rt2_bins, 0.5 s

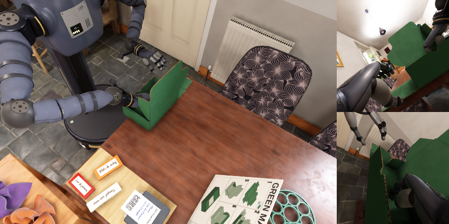R 491 -18 766, 16 14 -98, 48 86 20, 0, tips 13 49 122, 21 44 123, 5 52 125, -12 50 121, -27 53 110. L 401 183 808, 81 -8 -58, -58 6 -81, 69, tips 15 -5 125, 21 -89 126, 4 -89 125, -13 -89 121, -27 -91 108. Base. Camera 864 -444 1612, -28 47 -84, 81 59 6

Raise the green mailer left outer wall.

0 128 128 128 128 128 128 255 128 128 128 128 128 128 128 128 128 128 128 128 128 128 128 129 128 107 127 123 128 71 128 128 128 128 128 128 128 128 128 128 128 128 128 128 128 128 128 128
